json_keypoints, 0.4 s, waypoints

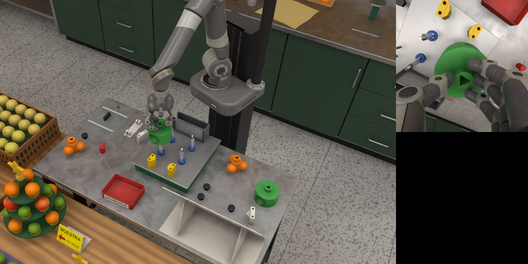R 445 19 274, 3 -3 -100, 71 -70 4, 29, tips 0 -24 175, 30 17 176, 0 28 179, -30 16 176. Base. Camera 1304 1009 1572, -52 -46 -72, -69 72 4
{"arm": {"points": [442.0, 21.7, 393.5, 428.0, 35.5, 272.7, 462.6, 1.6, 274.5], "thumb": [0.0, -24.2, 175.4], "index": [30.3, 16.8, 176.1], "middle": [0.0, 27.6, 179.2], "ring": [-30.3, 16.3, 175.9]}, "base": [0.0, 0.0, 0.000]}

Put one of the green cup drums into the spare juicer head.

{"arm": {"points": [439.5, 26.2, 351.7, 430.7, 33.1, 231.0, 455.2, 9.6, 232.6], "thumb": [0.0, -14.2, 172.0], "index": [30.3, 17.6, 176.2], "middle": [0.0, 12.1, 174.8], "ring": [-30.3, 17.1, 176.0]}, "base": [0.2, 0.0, 0.000]}
